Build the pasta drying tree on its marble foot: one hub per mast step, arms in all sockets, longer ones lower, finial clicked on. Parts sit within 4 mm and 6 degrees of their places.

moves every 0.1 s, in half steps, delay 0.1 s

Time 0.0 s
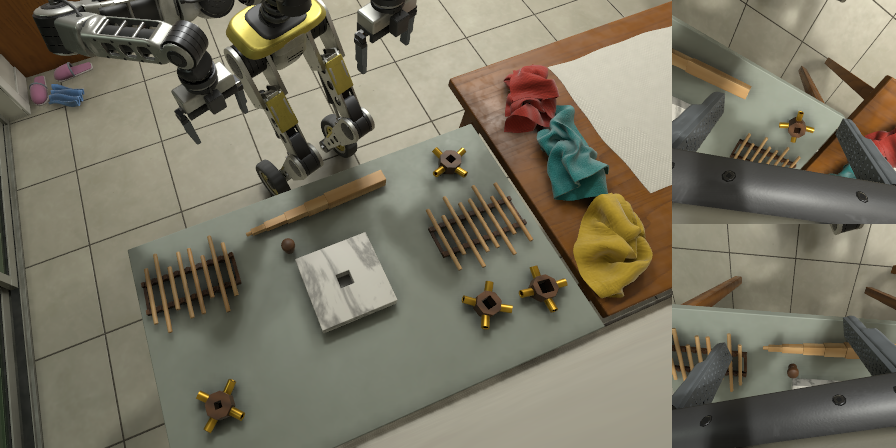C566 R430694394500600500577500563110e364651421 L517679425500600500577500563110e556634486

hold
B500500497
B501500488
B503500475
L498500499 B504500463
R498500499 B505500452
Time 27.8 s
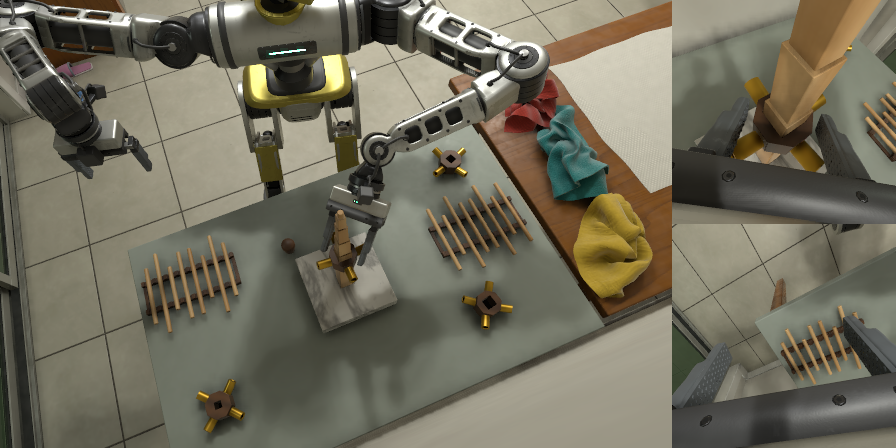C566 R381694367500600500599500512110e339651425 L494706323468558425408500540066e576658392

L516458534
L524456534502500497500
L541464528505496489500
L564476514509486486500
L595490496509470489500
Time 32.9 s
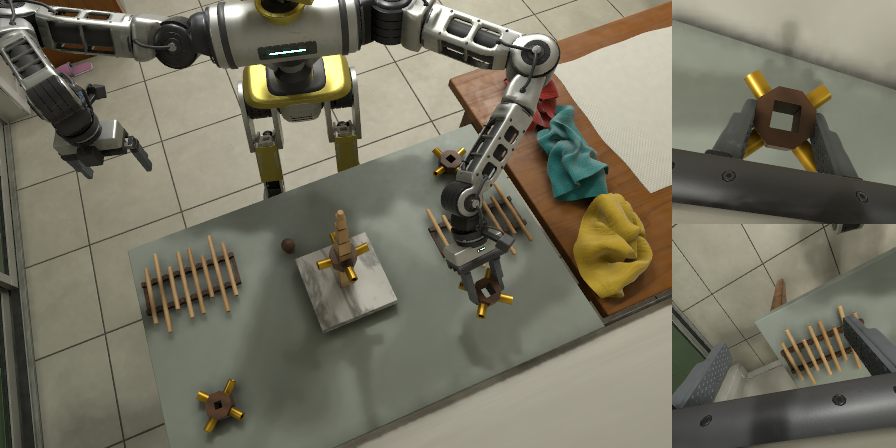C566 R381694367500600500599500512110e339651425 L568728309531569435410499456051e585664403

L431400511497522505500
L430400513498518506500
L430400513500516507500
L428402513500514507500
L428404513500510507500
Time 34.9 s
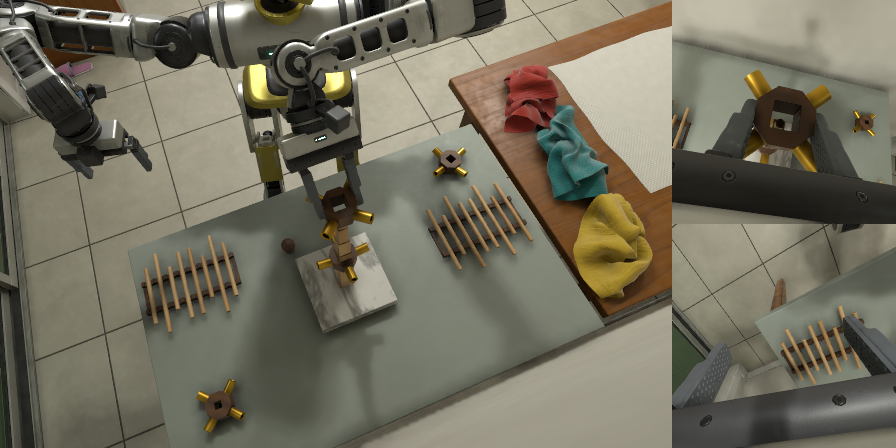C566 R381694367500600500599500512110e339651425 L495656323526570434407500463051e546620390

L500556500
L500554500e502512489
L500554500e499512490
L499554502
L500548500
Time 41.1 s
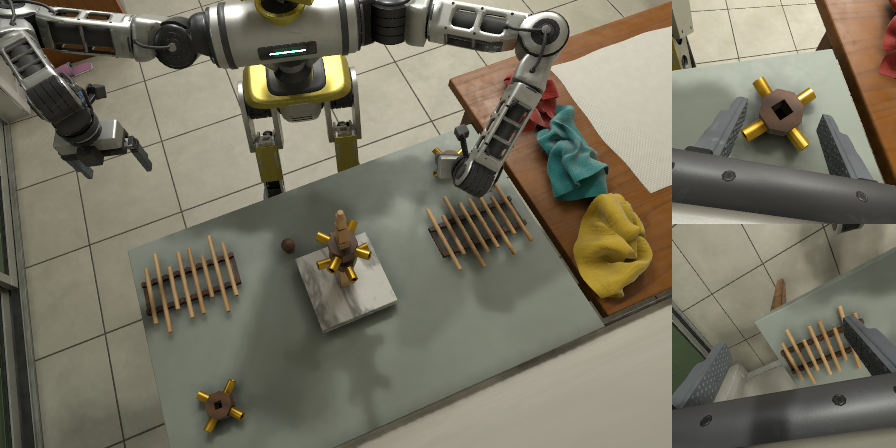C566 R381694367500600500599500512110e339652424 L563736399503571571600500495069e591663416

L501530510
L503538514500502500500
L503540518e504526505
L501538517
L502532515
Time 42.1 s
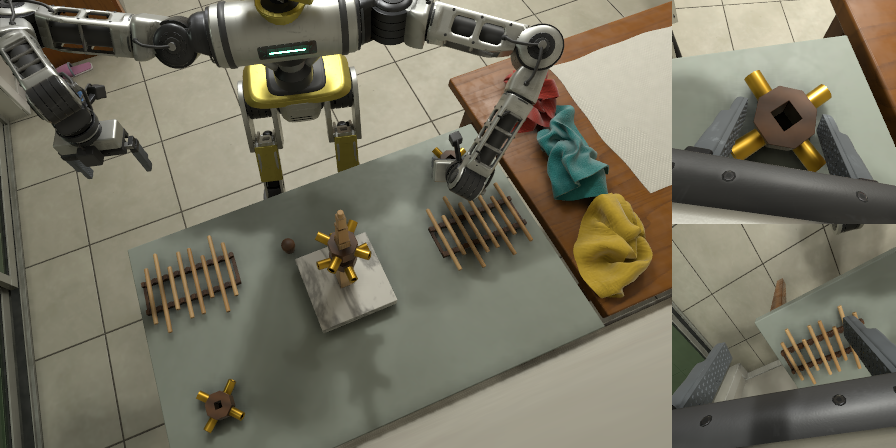C566 R381694367500600500599500512110e339651425 L563749404504571571600500494069e592669416

hold
L500500500500500500460
L500500500500500500460
L500500500500500500460
L500500500500500500490
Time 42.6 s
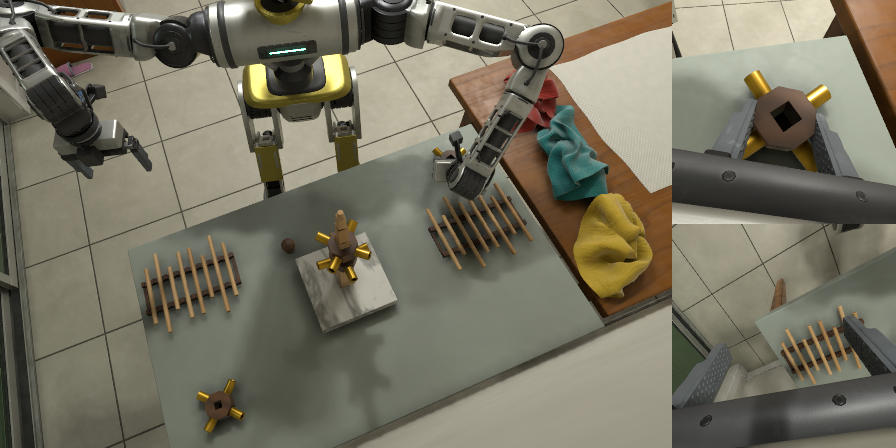C566 R381694367500600500599500512110e339651425 L563749404504571571600500494052e592670416

L500500500500500500490
L500500500500500500490
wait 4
L500482500
L498464499498502499500
L498458496497504501500
L495462490494510506500
L487476475487526513500
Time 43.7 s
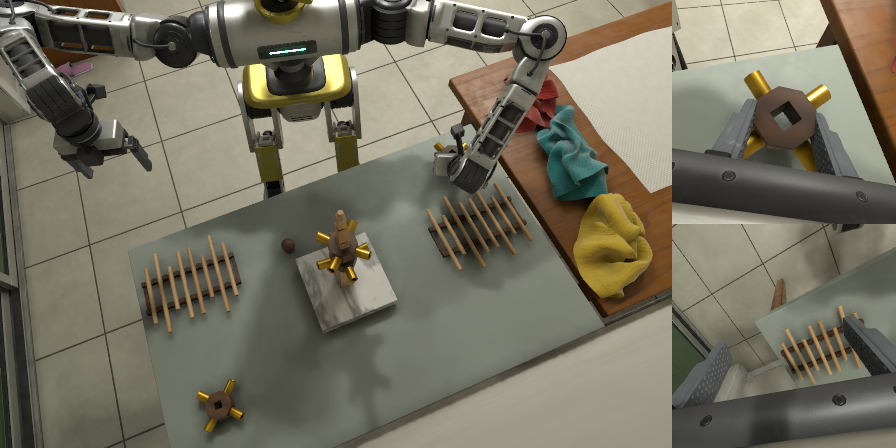C566 R381694367500600500599500512110e339651425 L563742404505572569600501491052e593668419

L480486461479544518500
L476484447477558518500
L475478439475564517500
L470468436476568516500e488474471
L468458435476570511500
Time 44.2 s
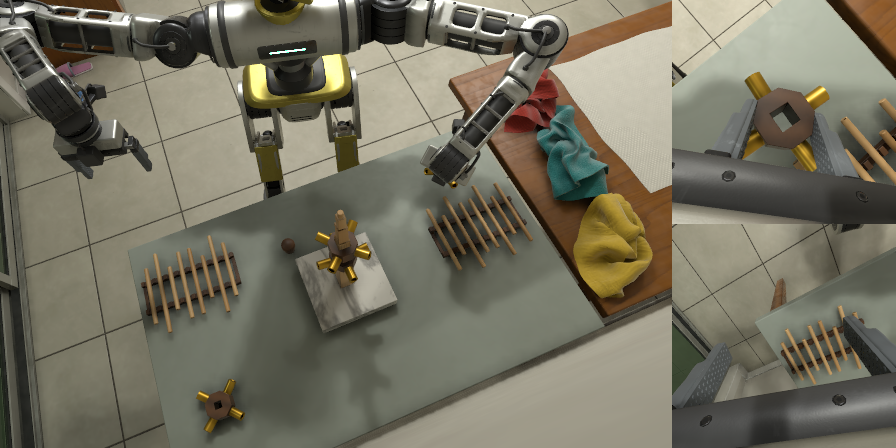C566 R381694367500600500599500512110e339651425 L557736390521586546582509444052e592665416

L468448435477570507500
L469442433478570505500
L467434432479570503500
L464428433480570502500e487460487
L462422433478572501500
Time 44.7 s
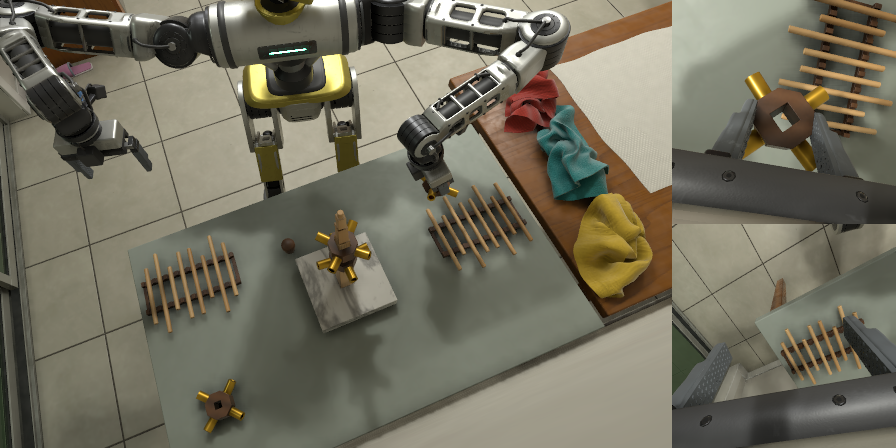C566 R381694367500600500599500512110e339651425 L548720372535594506528496404052e588657409

L457416433478572501500
L454412433479572499500
L453410435479572499500
L451406436481572500500
L448404436481572497500e492470505
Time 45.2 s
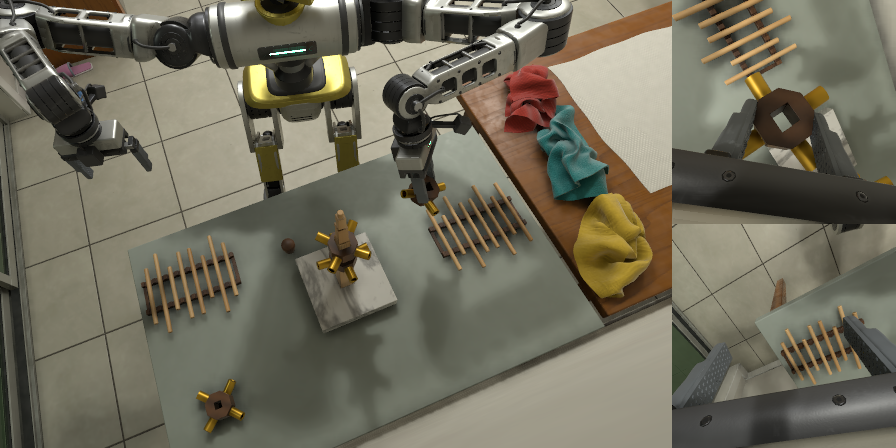C566 R381694367500600500599500512110e339652424 L536696353525591466461477411052e585648408

L444402439481572497500
L440402441480572494500
L438402444481572493500
L434404447479572492500
L430408449480572487500e474478477
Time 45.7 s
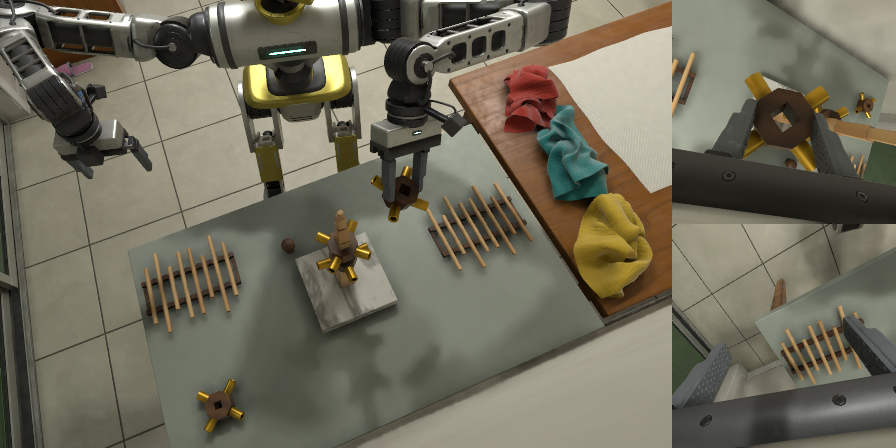C566 R381694367500600500599500512110e339651424 L521672338499583444416469455052e582641407

L428416452480570483500e467476470
L425426458478568479500e461478464
L426440463477564473500e460480463
L435466471478550472500e462486467
L448492481478536474500e470492476
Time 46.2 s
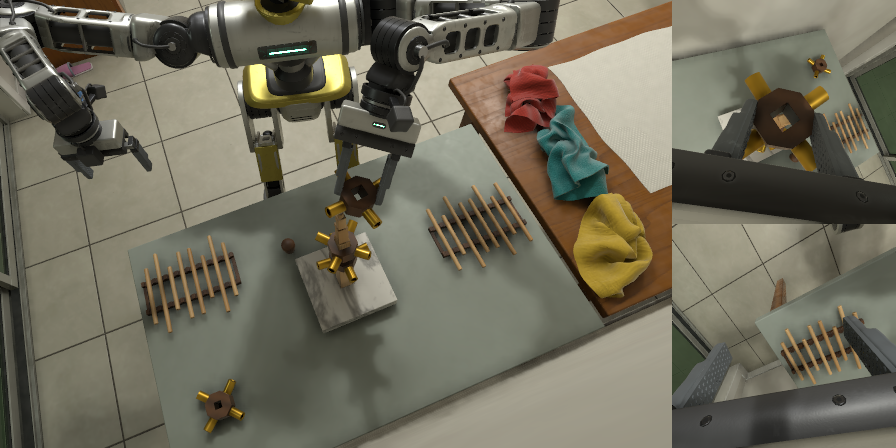C566 R381694367500600500599500512110e339651425 L500649325473573438404487526052e572635398

L469518490486522484500
L488540497493508493500
L498554499
L500554500500500500500
L500548500
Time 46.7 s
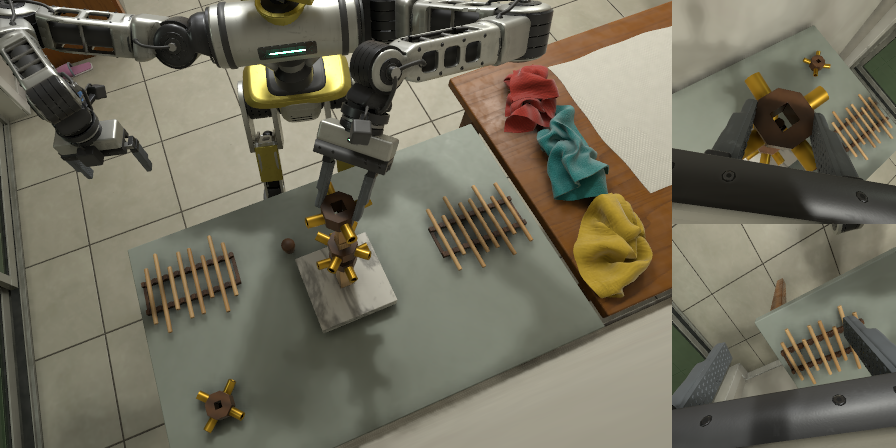C566 R381694367500600500599500512110e339651424 L494658323472571435408500539052e569637394

L500540500
L500522500
hold
hold
L502502501501500498500
L503504502504500498500
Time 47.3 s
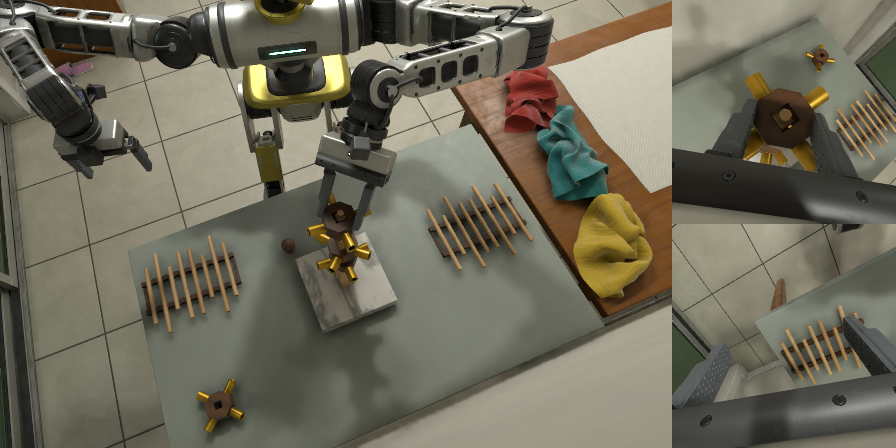C566 R381694367500600500599500512110e339651424 L494665323472571435408500539052e571640393

L503508502
L502512501
L500520500e503502502
L500524500
L500528500
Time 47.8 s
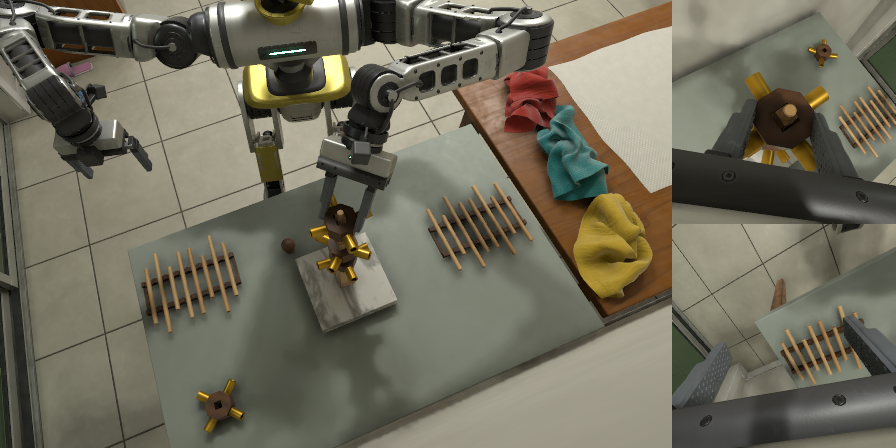C566 R381694367500600500599500512110e339651424 L494667323473572436408500539052e571641393

L500530500
L500530500
L500528500
L500524500
L500520500
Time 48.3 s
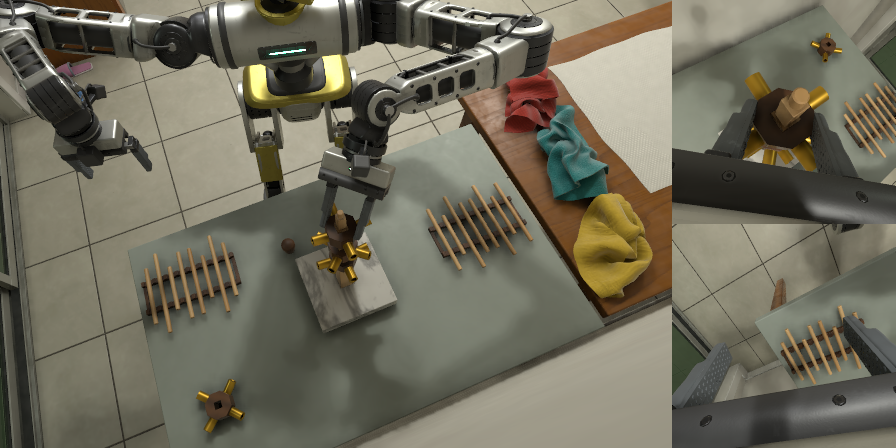C566 R381694367500600500599500512110e339651424 L494676323473572436408500539052e572644392

L499516502
L502510501
L502504501
L500504500
hold
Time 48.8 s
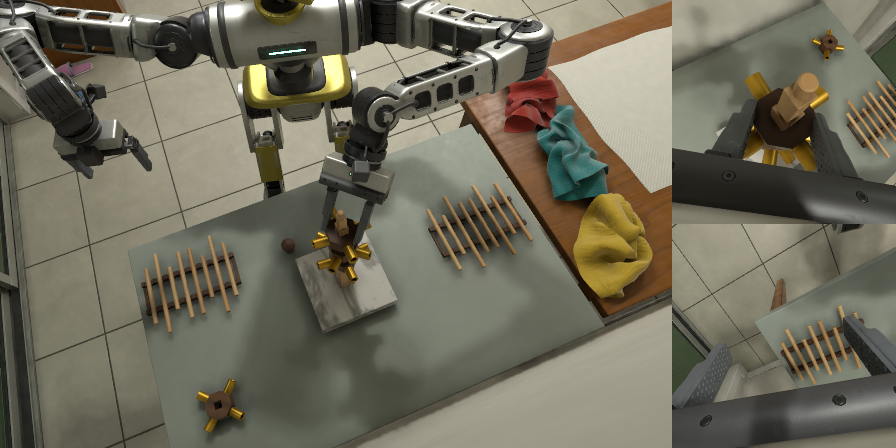C566 R381694367500600500599500512110e339651425 L494679323473572436408500539052e573646392

hold
L500500500500500500500
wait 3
L500500500500500500515
hold
hold
R503502492494506494500 L505488508
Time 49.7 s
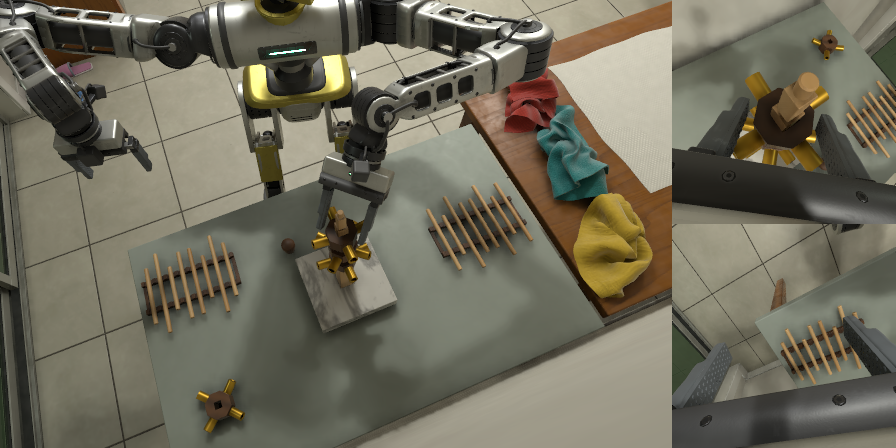C566 R381694367500600500599500512110e339651424 L494679323473572436408500539067e573646392

R506506483490514486500 L510472518
R511508467483524475500 L512456526
R515512450479536466460 L512448534
R516516434481546459460 L524454553507500497500
R519518422486552455460 L534464573515500495500
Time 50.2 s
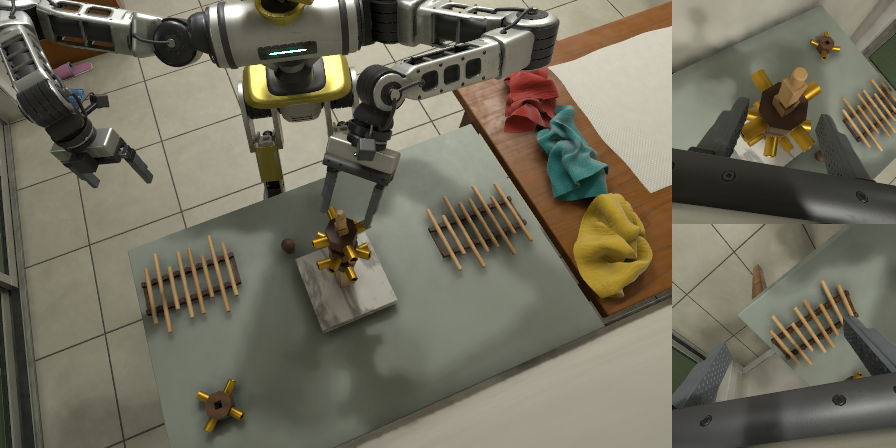C566 R383695362513599489599486499110e339650430 L496672328473572436408500539067e575643396

R519520413496554455488 L546484593523500491500
R520522408504556455500 L556506611530500486500e531490555
R520524404513556456500 L557518612533500485500
R521526402519556458500 L553522604532500487500
R524528399525556461500 L538520578526500488500
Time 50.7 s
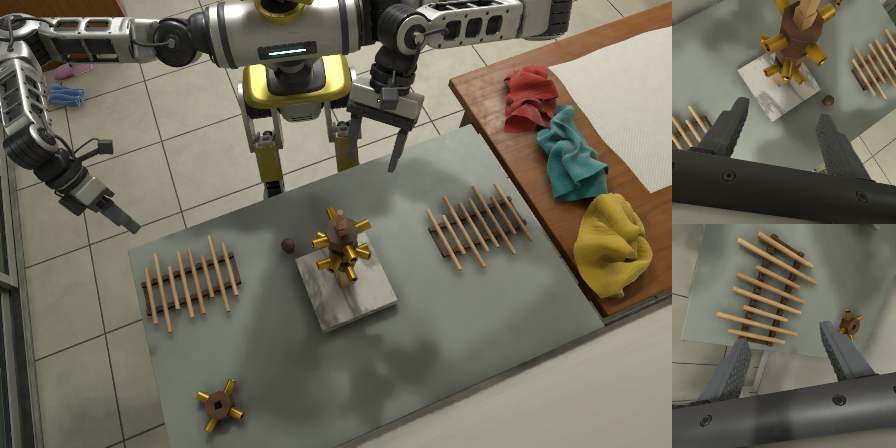C566 R388701339541586471573449454068e338661419 L508667352479584450408500539067e583640410

R525530400528558463500 L526514552517500492500
R525532400530560467500 L513508527510500495500
R529532402530560471500
R531534402528562475500
R533536403527564477500
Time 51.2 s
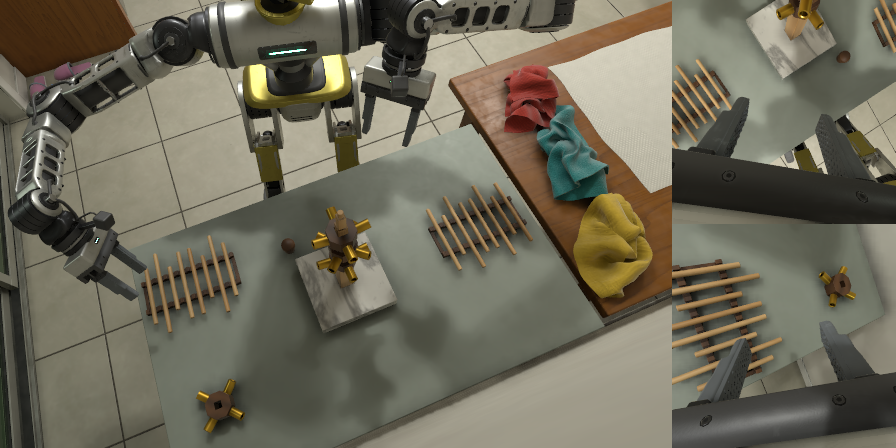C566 R395710309553577465511453413068e347685395 L515671368486593465408500539067e586642414

R539538404521568478500
R543540406516570482500
R548542409509570482500
R554544411505570482500
R563548419499566476500
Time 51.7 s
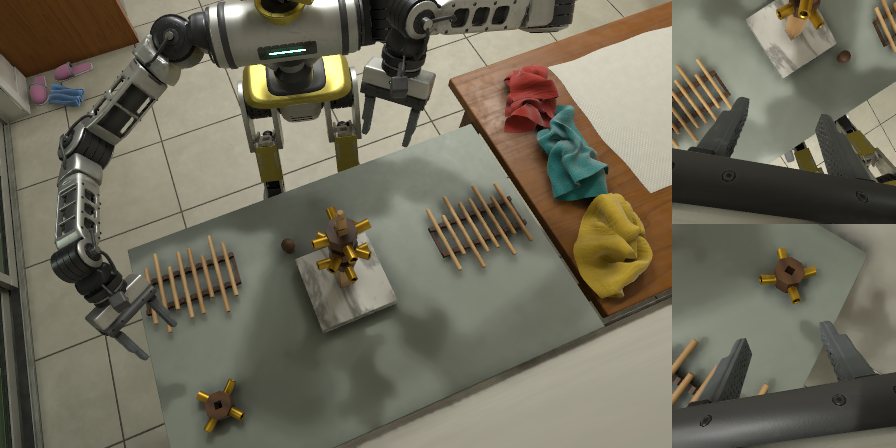C566 R406720283541575449448473419068e362694379 L515671367486593466408501539067e586642414

R569548428493562470500
R567548443493552467500
R560540457491538466500
R543532473491526473500
R527522484493516481500
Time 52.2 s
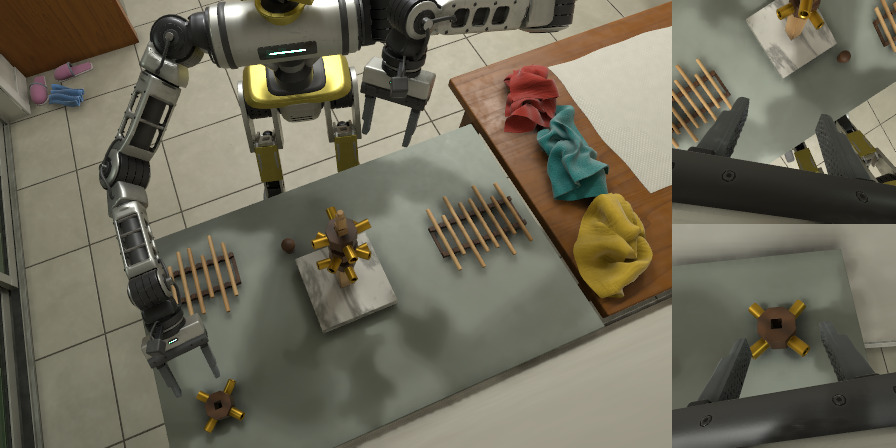C566 R424733265529564429410493457068e379704371 L515671367486593466408500539067e586642414

R513514491498508489500
hold
hold
R504514493
R507528485499500502500
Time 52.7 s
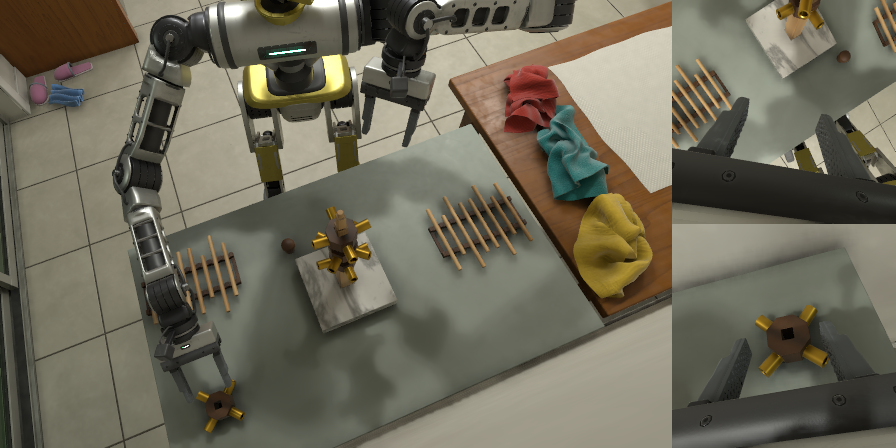C566 R427736263530559425407500464068e383707371 L515671367486593466408500539067e586642414

R510536480
R508538479
R507536481
R505530484
R505524489
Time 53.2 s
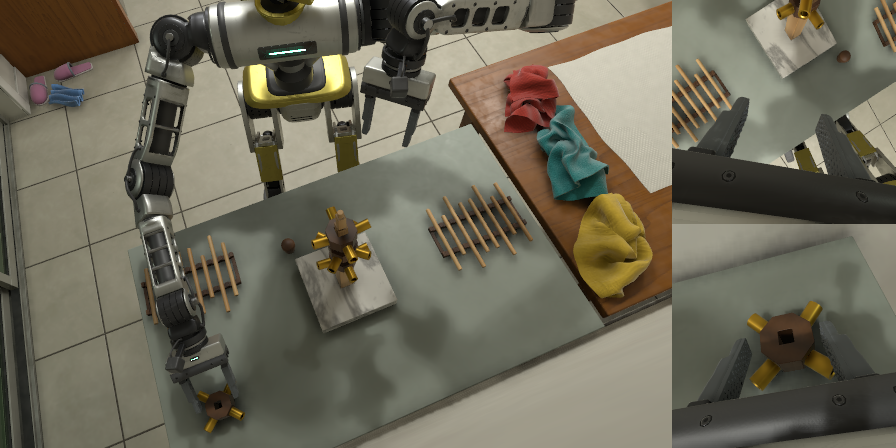C566 R429745258529559425407500464068e391707368 L515671367486593466408500539067e586642414

R504516490
hold
R501502498
hold
hold
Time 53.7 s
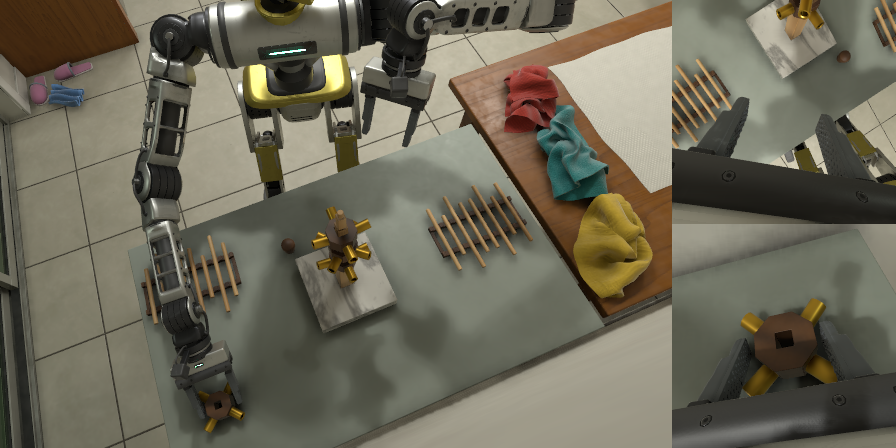C566 R430749256529559425407500464068e395706366 L515671367486593466408500539067e586642414

R500500500500500500460
R500500500500500500460
R500500500500500500460
R500500500500500500490
R500500500500500500490
R499500502500500500490
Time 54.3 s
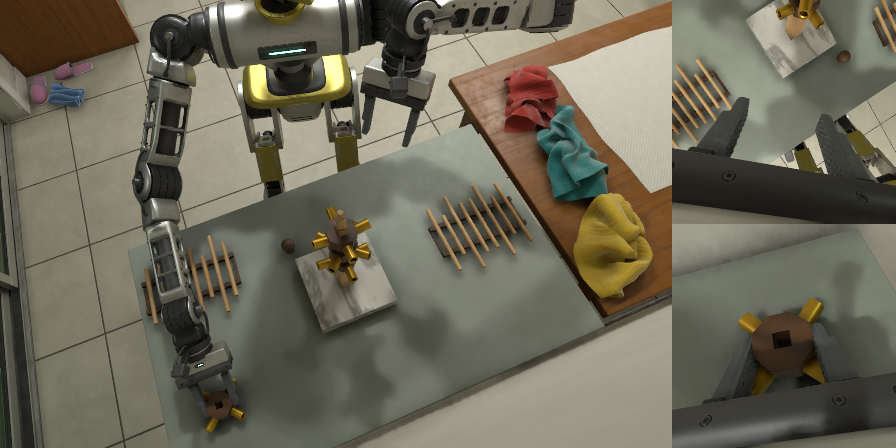C566 R430749256529559424407499464051e395706366 L515671367486593466408500539067e586642414

hold
hold
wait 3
R501482498
R501462498498500499500
R503446502491498499500
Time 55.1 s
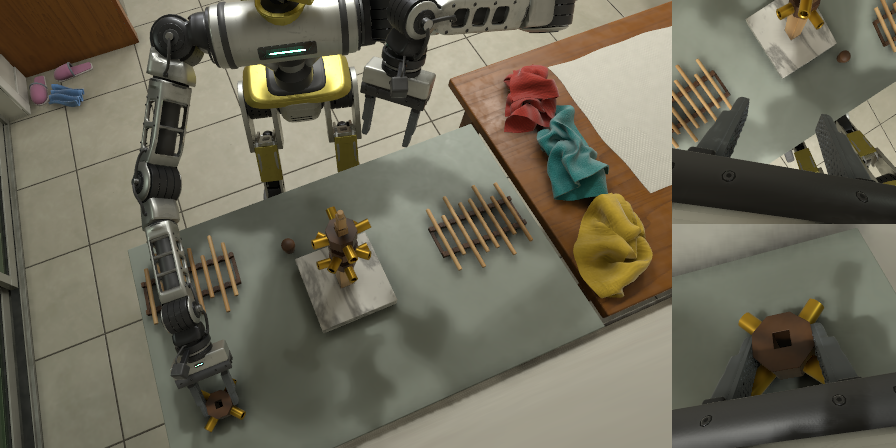C566 R430749256529559425407499464051e394706366 L515671367486593466408500539067e586642414

R509442508484494499500
R526434519469486500500
R541422536455476500500
R551412554456468503500
R558404565464460505500
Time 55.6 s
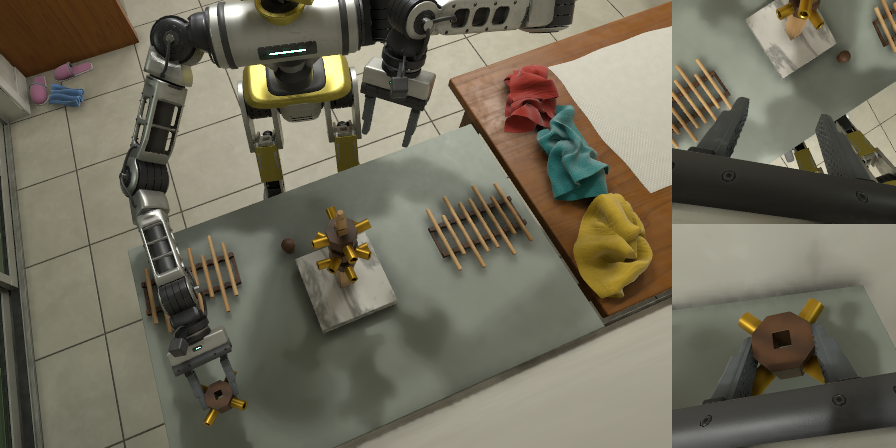C566 R435731261538541417411490455051e385709372 L515671367486593466408500539067e586642414

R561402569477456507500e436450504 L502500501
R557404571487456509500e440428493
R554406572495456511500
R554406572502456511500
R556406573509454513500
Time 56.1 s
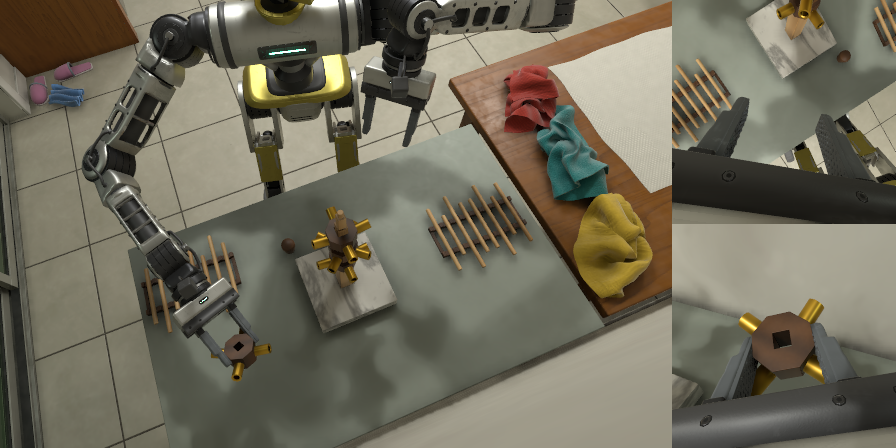C566 R451704279566528430435474428051e370697374 L515671368486593466408500539067e586642414

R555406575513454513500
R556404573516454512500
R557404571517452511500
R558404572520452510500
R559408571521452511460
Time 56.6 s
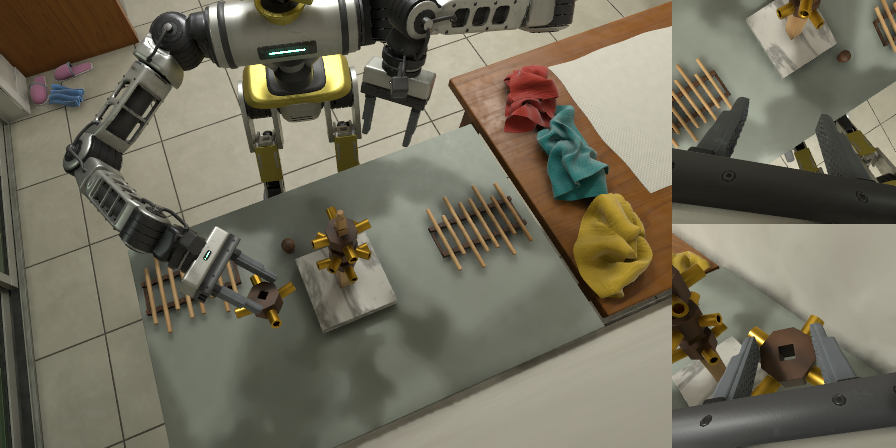C566 R465679299584543467474479406041e373683366 L515671368486593466408500539067e586642414

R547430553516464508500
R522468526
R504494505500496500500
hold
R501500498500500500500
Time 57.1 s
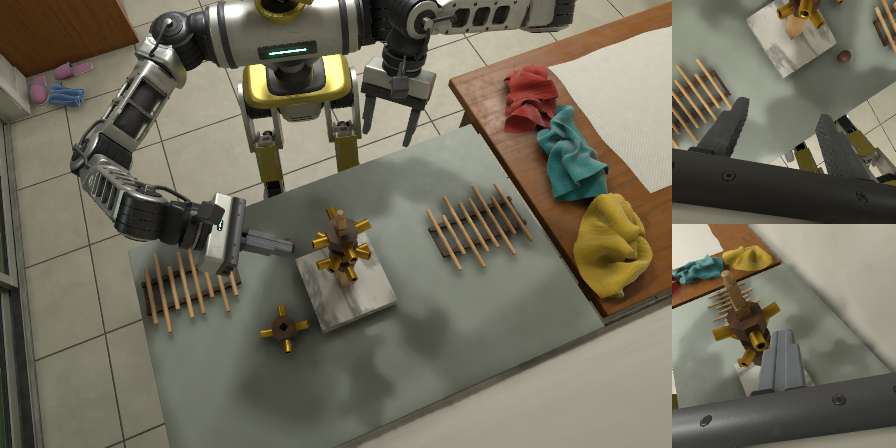C566 R475665311586550494500489401000e384673359 L515671368486593466408501539067e586642414

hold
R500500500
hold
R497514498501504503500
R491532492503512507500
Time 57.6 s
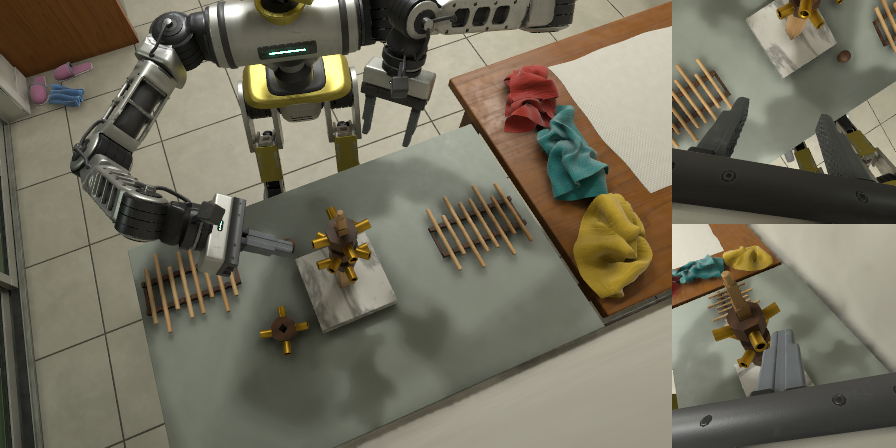C566 R475665311586550494500489401000e384673359 L515671368486593466408500539067e586642414

R482560487506522513500
R471584482508532517540
R462602481510540518540
R455612481511542516540
R454618483509540513529
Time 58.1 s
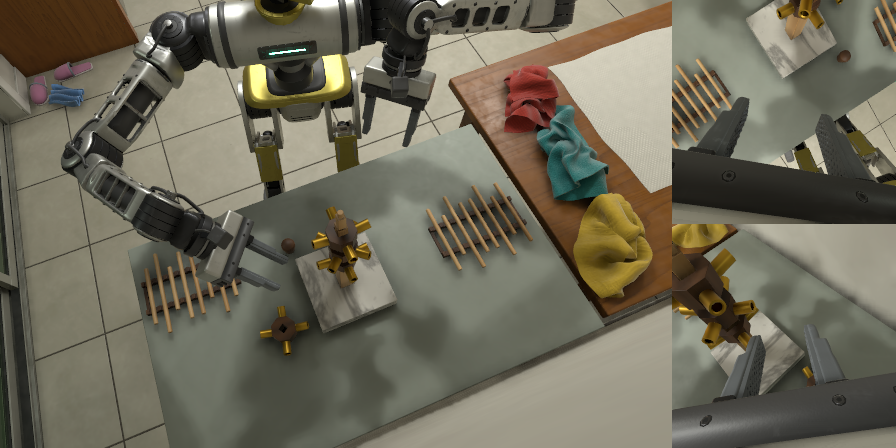C566 R468686306574563475473494404049e377677363 L515671368486593466408500539067e586642414

R457620485508536510500
R465620485508528505500
R472620485508522503500
R479616484506516502500
R486606484505512503500
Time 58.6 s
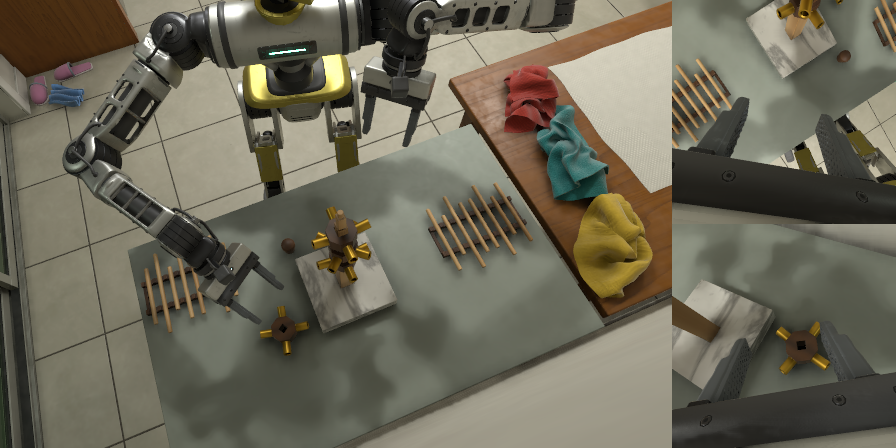C566 R458720302561569462448499415068e370687369 L515671368486593466408500539067e586642415

R494582487503508502500
R501554491
R503528495
hold
R500502500
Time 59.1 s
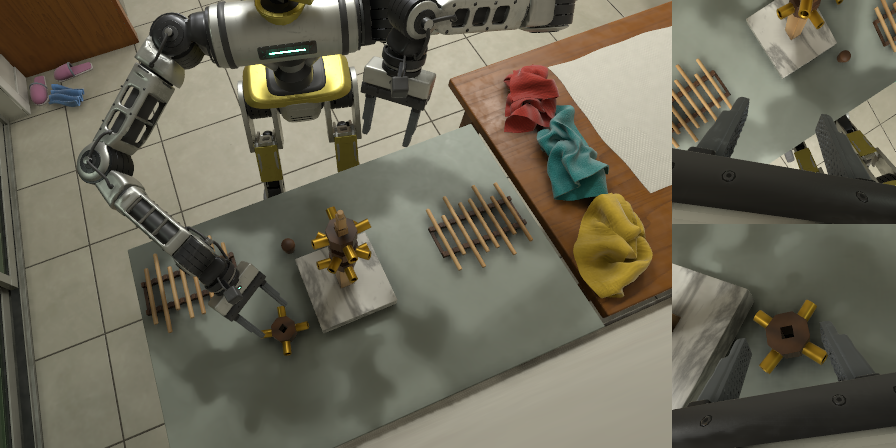C566 R457736299559571460444500417068e372694370 L515671368486593466408500539067e586642414

hold
hold
R504510498
R509524494
R515536491
R516542489
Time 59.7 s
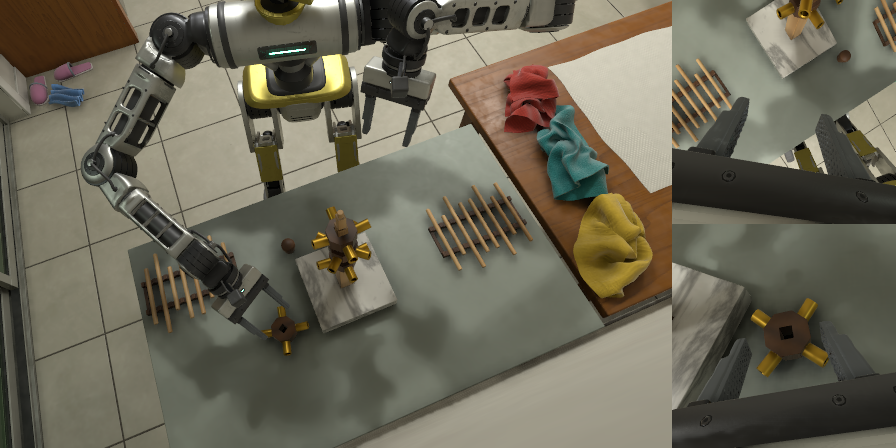C566 R458739299559571460444500417068e374696370 L515671368486593466408500539067e586642414

R514540490
R511532490
R509524494
R508518495
R504510498
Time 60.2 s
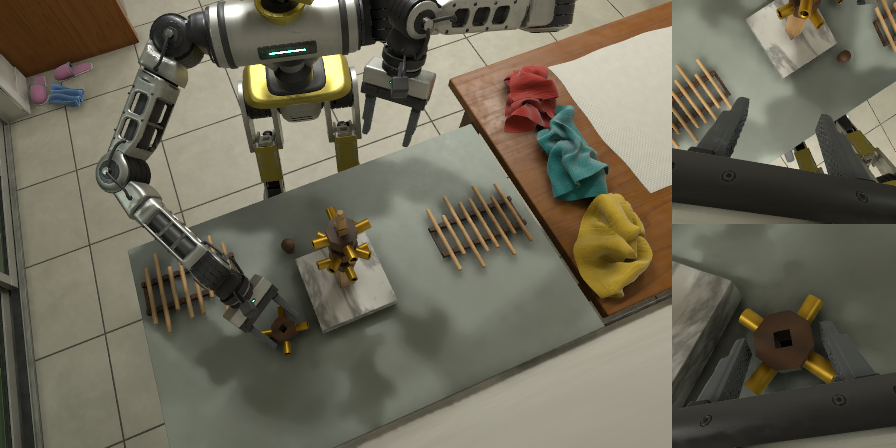C566 R462749296559571460444500417068e379700369 L515671368486593466408500539067e586642414

R501504498
hold
hold
R500500500502500501460
R500500500502500501460
R500500500500500500460
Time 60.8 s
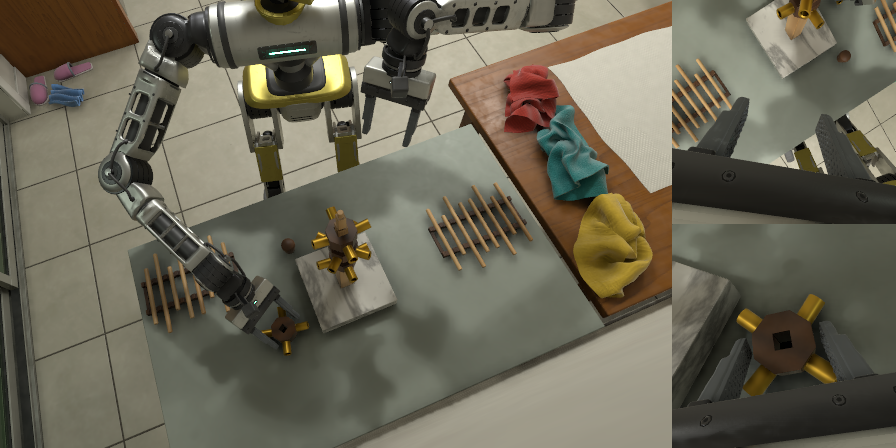C566 R462750296558571461444500417053e380700369 L515671368486593466408500539067e586642414

R500500500500500500490
R500500500500500500490
R500500500500500500490
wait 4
R500482500
R500462500
R500444500499498497500
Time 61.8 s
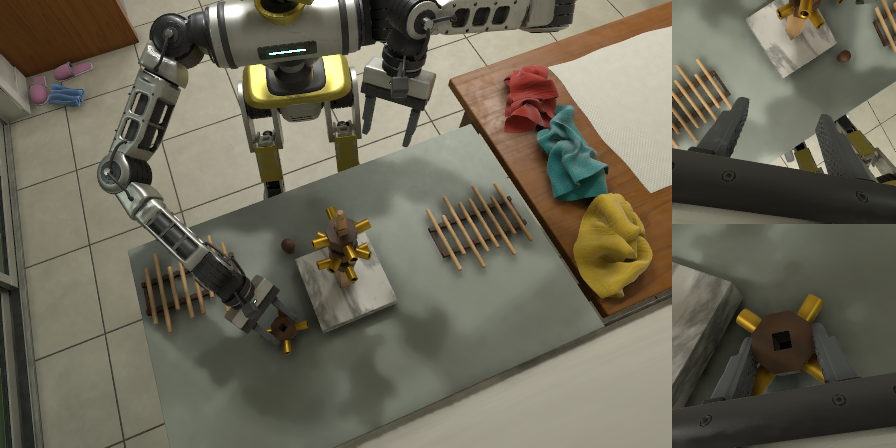C566 R462747296558571461444500417051e380700369 L515671367486593466408500539067e586642414

R502434501499496497500
R506416502498490496500e488464490
R511398502497484493500
R512386503496480491500
R515380507496476491500
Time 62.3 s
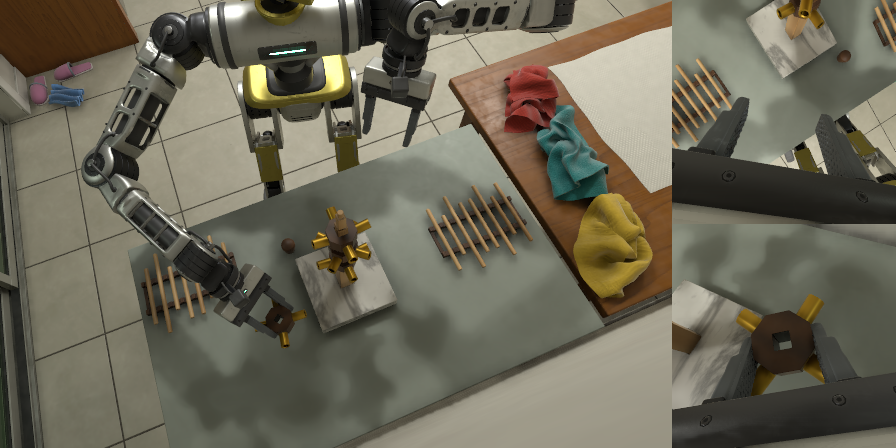C566 R464724296565568465452501412051e377692366 L515671368486593466408500539067e586642414

R516380508496474491500
R518380509496474491500
R520382513497474493500
R521382516496474495500
R524382518496472495500
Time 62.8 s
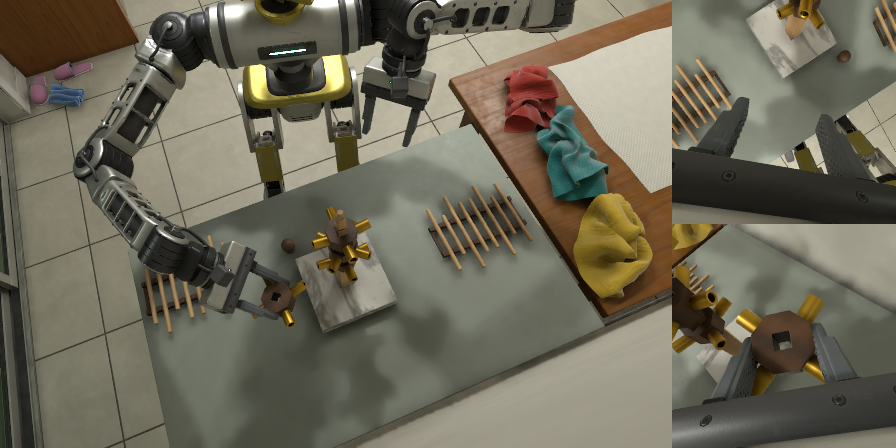C566 R468691299576562481475501403051e380681362 L515671368486593466408500539067e586642414

R527384522498470496500
R532388527498468499500
R538394533496466502500
R548404544498464506500
R559418556500464512500
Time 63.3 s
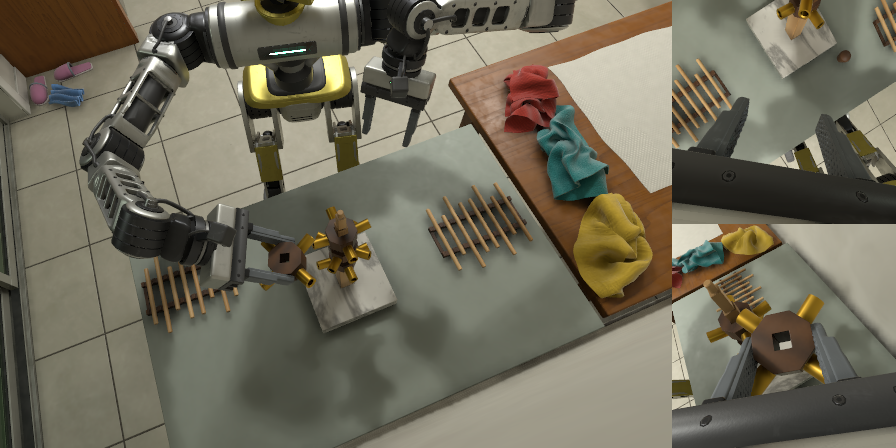C566 R477660307579561503505498400051e394665356 L515671367486593466408501539067e586642414

R570442565500464514500
R572466566499468516500
R560488555499476513500
R545500540497482508500
R525514520499490502500
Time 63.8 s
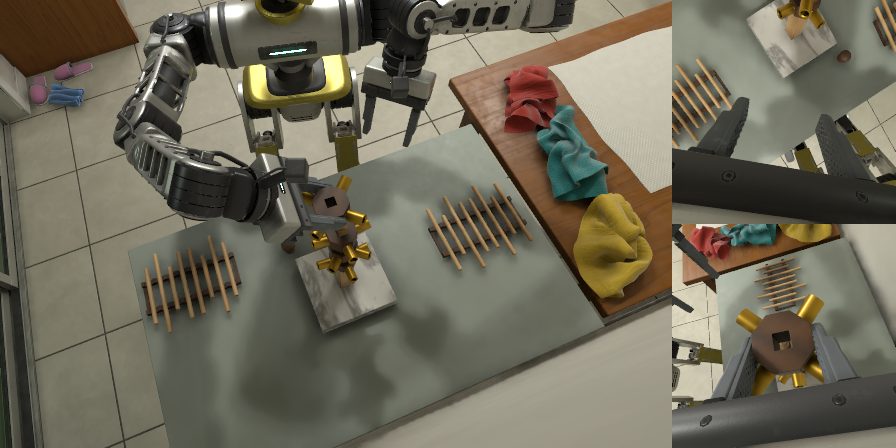C566 R494649323567570525534501406051e417649356 L516671368486593466408500539067e586642414

R510522506
R500518500
R497506501500500500500
hold
hold
R501504498
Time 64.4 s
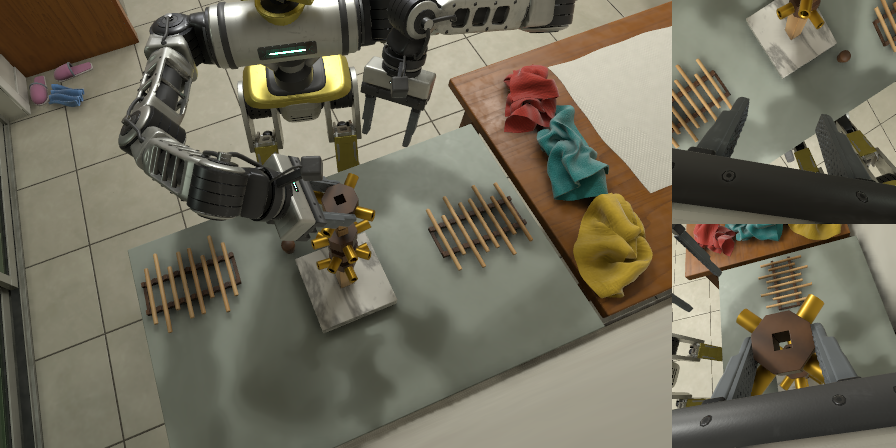C566 R496653325566571526537500407051e418651356 L515671368486593466408500539067e586642414

R499510497499500502500
R498514499
R500516500
R500516500
R500514500
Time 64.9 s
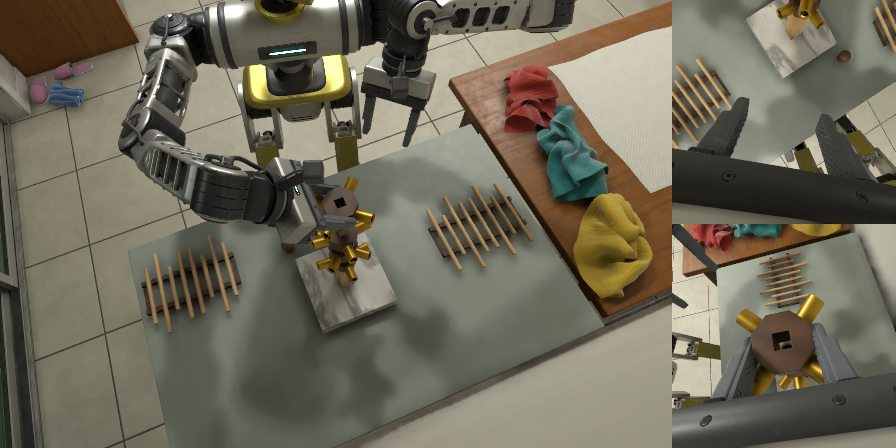C566 R496656325565571526537500407051e417652355 L515671368486593466408500539067e586642414

R498514499
R498518499
R500524500
R502530501
R499530502
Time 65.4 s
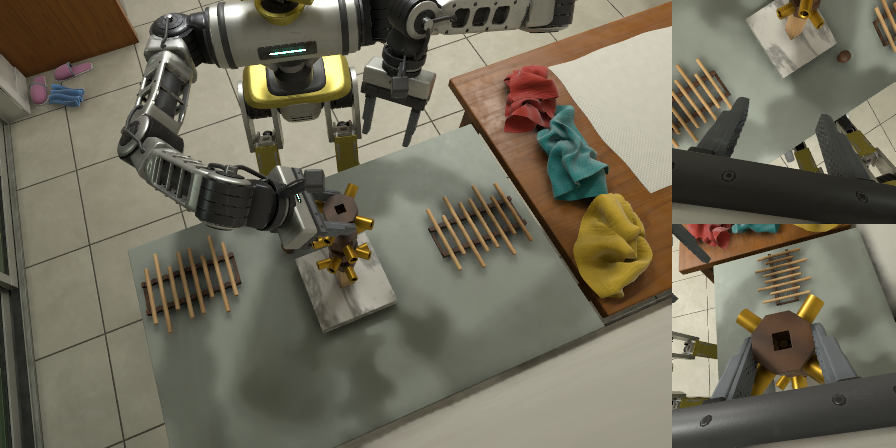C566 R496661325565571526537500407051e415656355 L515671368486593466408500539067e586642414

R497526501
R500520500
R502514501
R500506500
hold
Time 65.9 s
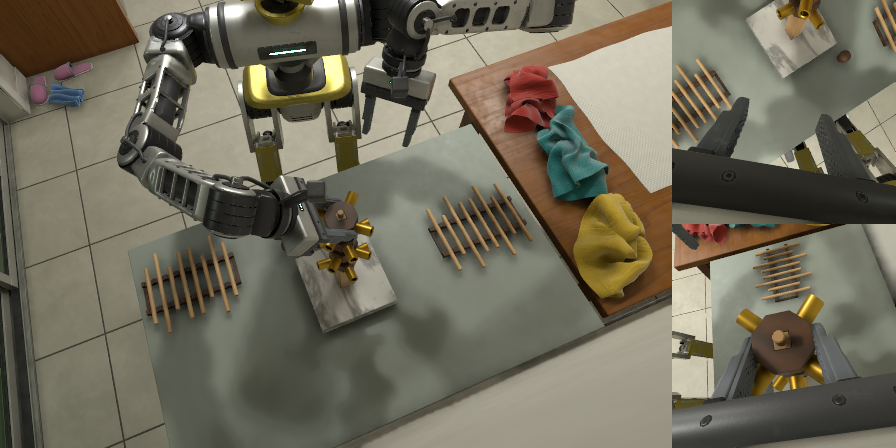C566 R496667325565571526537500407051e413661354 L515671367486593466408500539067e586642414

hold
hold
R500502500500500500515
hold
hold
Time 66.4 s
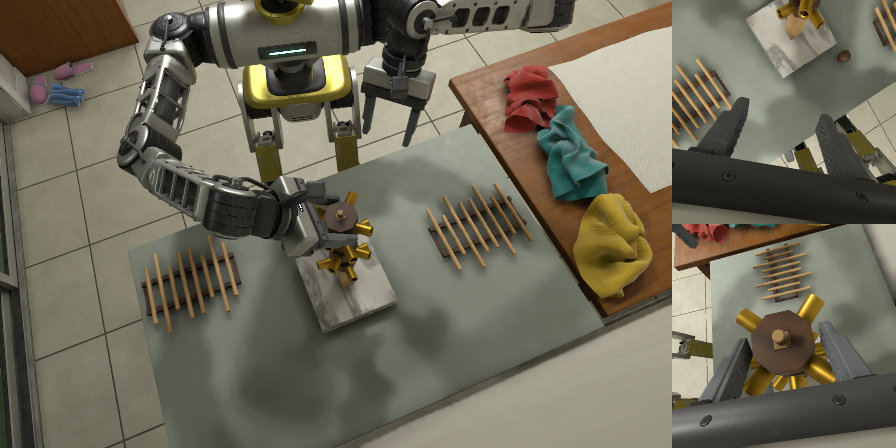C566 R496668325565571526537500407066e413661354 L515671368486593466408500539067e586642414

hold
R495490497
R485476493
R476462492
R471452489
R465460488496498500500
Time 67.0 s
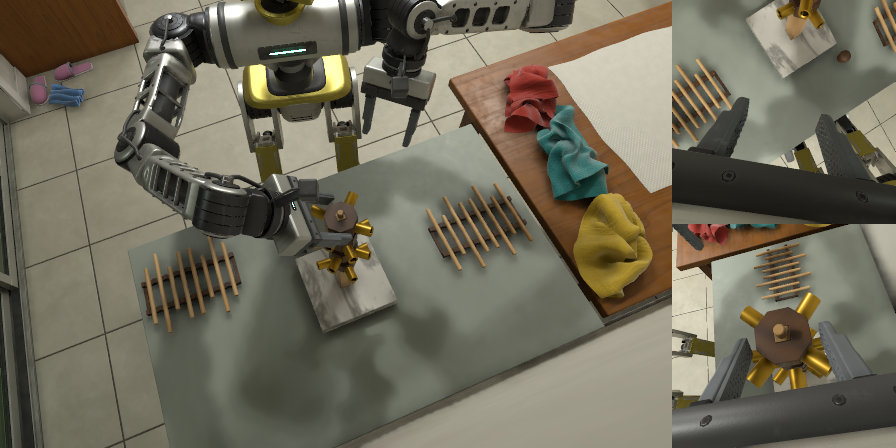C566 R493663324565571526537500407066e412658354 L515671368486593466408500539067e586642414

R461480487492498497500
R449512484486496500500
R431546485476492504500
R420570488469484509460
R412584489463478517460
